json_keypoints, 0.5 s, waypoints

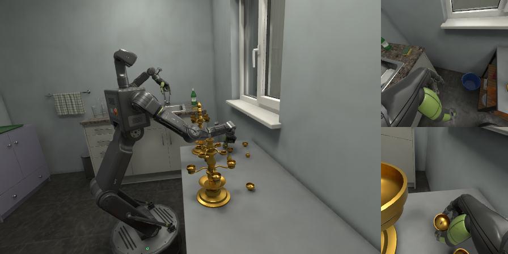R 606 -290 27, -10 32 -94, 95 31 0, 22, tips 15 20 124, 16 70 125, 7 43 70, -10 40 61, -21 39 56. L 476 259 413, -12 -36 -92, -98 -11 17, 41, tips 15 -8 124, 15 -85 126, 6 -44 74, -10 -40 66, -21 -39 59. Base. Camera -382 -1174 572, 58 76 -28, 78 -62 -8
{"right": {"points": [617.8, -328.7, 139.9, 585.9, -296.7, 26.8, 625.5, -283.9, 26.9], "thumb": [15.1, 19.9, 124.3], "index": [15.8, 69.6, 125.4], "middle": [6.6, 43.4, 69.9], "ring": [-9.7, 40.2, 61.4], "little": [-20.6, 39.4, 55.5]}, "left": {"points": [490.0, 302.9, 524.1, 446.1, 255.6, 418.4, 506.0, 262.5, 408.1], "thumb": [14.8, -8.4, 124.3], "index": [14.6, -85.4, 125.7], "middle": [6.4, -43.6, 73.8], "ring": [-10.1, -39.9, 66.4], "little": [-21.5, -39.4, 59.4]}, "base": [0.0, 0.0, 0.000]}

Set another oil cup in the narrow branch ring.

{"right": {"points": [617.6, -328.7, 146.3, 593.0, -294.4, 33.2, 618.3, -286.2, 33.3], "thumb": [16.2, 33.2, 121.5], "index": [16.8, 55.6, 122.4], "middle": [6.6, 43.4, 65.0], "ring": [-9.7, 41.1, 56.9], "little": [-20.5, 39.7, 52.7]}, "left": {"points": [490.0, 302.6, 524.4, 445.9, 255.5, 418.7, 505.9, 262.4, 408.4], "thumb": [14.8, -8.1, 124.3], "index": [14.7, -86.1, 125.7], "middle": [6.4, -43.6, 73.9], "little": [-21.4, -39.5, 59.4]}, "base": [-0.3, -0.1, 0.000]}
